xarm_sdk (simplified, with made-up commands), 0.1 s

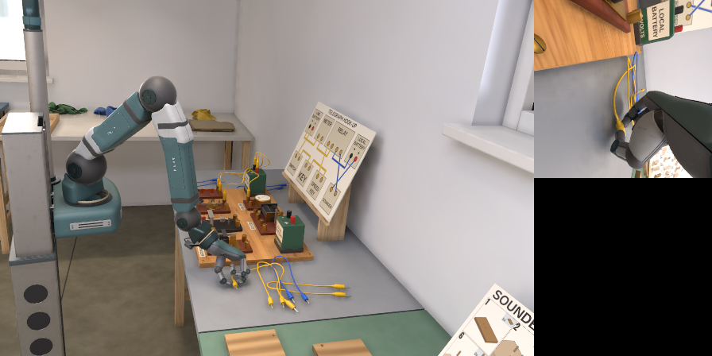R 426 -341 8, -1 -61 -79, 100 -5 2, 1, tips 18 34 107, 19 57 108, 7 44 64. Base. Camera 0 -1443 755, 39 86 -33, 92 -39 7
arm.set_servo_cartesian([426.1, -340.8, 8.2, 178.3, 37.5, 86.2])
arm.set_gripper_position(11)
arm.move_thumb(18.1, 34.0, 106.9)
arm.move_index(18.5, 56.7, 107.6)
arm.move_middle(6.6, 43.8, 63.7)
base.move(0.0, 0.0, 0.0)

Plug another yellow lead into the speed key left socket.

arm.set_servo_cartesian([426.1, -340.8, 24.2, 178.3, 37.5, 86.0])
arm.set_gripper_position(0)
arm.move_thumb(20.0, 54.0, 93.8)
arm.move_index(22.5, 39.8, 96.5)
arm.move_middle(6.6, 44.5, 62.9)
base.move(0.1, 0.0, 0.0)
